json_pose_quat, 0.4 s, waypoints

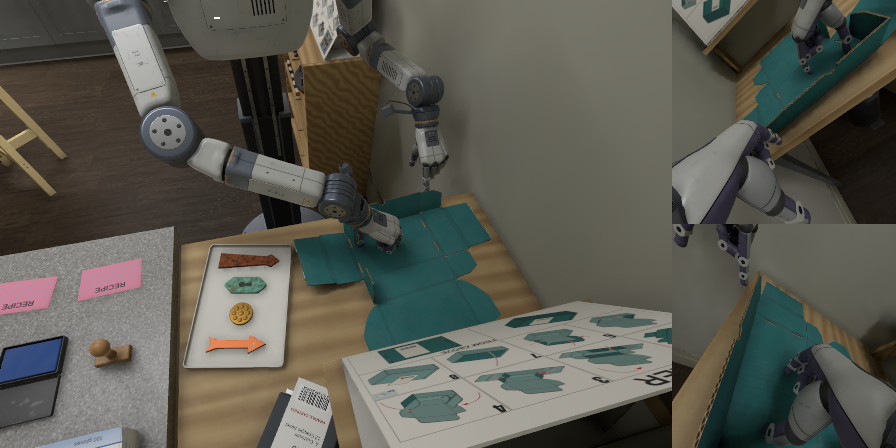R 464 216 17, 0 1 -100, 22 97 1, 49, tips 15 2 124, 15 89 126, 6 44 74, -10 40 67, -22 39 59. L 289 385 36, 0 1 -100, -100 -2 0, 64, tips 15 7 124, 15 -101 125, 6 -44 74, -10 -40 66, -21 -39 59. Base. Camera 899 -7 747, -57 15 -81, 23 97 2
{"right": {"position": [0.464, 0.216, 0.017], "rotation": [0.001, -0.113, -0.994, -0.005], "gripper": 0.049, "thumb": [0.015, 0.002, 0.124], "index": [0.015, 0.089, 0.126], "middle": [0.006, 0.044, 0.074], "ring": [-0.010, 0.040, 0.067], "little": [-0.022, 0.039, 0.059]}, "left": {"position": [0.289, 0.385, 0.036], "rotation": [0.002, -0.713, 0.701, 0.003], "gripper": 0.064, "thumb": [0.015, 0.007, 0.124], "index": [0.015, -0.101, 0.125], "middle": [0.006, -0.044, 0.074], "ring": [-0.010, -0.040, 0.066], "little": [-0.021, -0.039, 0.059]}, "base": [0.000, 0.000, 0.000]}

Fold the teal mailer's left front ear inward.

{"right": {"position": [0.465, 0.212, -0.005], "rotation": [0.004, -0.116, -0.993, 0.025], "gripper": 0.054, "thumb": [0.015, 0.003, 0.125], "index": [0.018, 0.100, 0.125], "ring": [-0.010, 0.040, 0.066], "little": [-0.021, 0.039, 0.059]}, "left": {"position": [0.306, 0.391, 0.041], "rotation": [-0.001, -0.713, 0.701, 0.003], "gripper": 0.048, "thumb": [0.015, -0.005, 0.124], "index": [0.015, -0.090, 0.125], "ring": [-0.010, -0.041, 0.065]}}
